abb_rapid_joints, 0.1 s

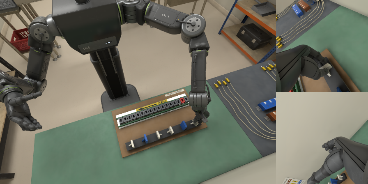R joints 13 37 17 133 68 -62 102, 484 -218 397, 36 93 8, 89 -32 -32, 81, tips 13 -10 103, 18 89 104, 3 90 105, -11 90 102, -24 88 86. L joints 91 44 -122 70 79 -61 125, 607 371 61, 16 -32 -93, -5 -95 32, 6, tips 13 -30 104, 20 -48 105, 6 -49 105, -8 -33 53, -18 -33 48. Torso joints 801. Base. Camera 734 46 751, -50 11 -86, 31 95 -5
T_ROB_R: MoveAbsJ [13.4,37.1,16.8,133.2,68.4,-62.1,102.5], vmax, fine, tool0;
T_ROB_R: g_MoveTo 80.6;
T_ROB_R: Set_thumb [12.5,-10.4,103.3];
T_ROB_R: Set_index [17.8,89.0,104.3];
T_ROB_R: Set_middle [3.3,89.6,105.3];
T_ROB_R: Set_ring [-10.6,89.9,102.2];
T_ROB_R: Set_little [-23.6,87.9,85.8];
T_ROB_L: MoveAbsJ [91.4,44.2,-122.2,69.8,79.4,-61.2,125.2], vmax, fine, tool0;
T_ROB_L: g_MoveTo 5.7;
T_ROB_L: Set_thumb [12.9,-30.2,104.0];
T_ROB_L: Set_index [20.4,-48.0,105.1];
T_ROB_L: Set_middle [5.7,-48.8,104.6];
T_ROB_L: Set_ring [-8.3,-33.4,53.1];
T_ROB_L: Set_little [-17.6,-32.5,48.3];
Set_torso [800.6];
Set_base [0.0,0.0,0.0];

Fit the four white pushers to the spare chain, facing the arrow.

T_ROB_R: MoveAbsJ [13.3,37.1,16.8,133.3,68.4,-62.1,102.5], vmax, fine, tool0;
T_ROB_L: MoveAbsJ [92.9,45.1,-122.0,71.4,79.4,-62.5,124.6], vmax, fine, tool0;
T_ROB_L: g_MoveTo 0.0;
T_ROB_L: Set_thumb [13.9,-42.2,100.0];
T_ROB_L: Set_index [18.2,-40.9,103.0];
T_ROB_L: Set_middle [4.5,-42.8,102.0];
T_ROB_L: Set_ring [-8.3,-33.4,51.1];
T_ROB_L: Set_little [-16.7,-32.6,46.8];
Set_base [-0.1,0.1,0.0];
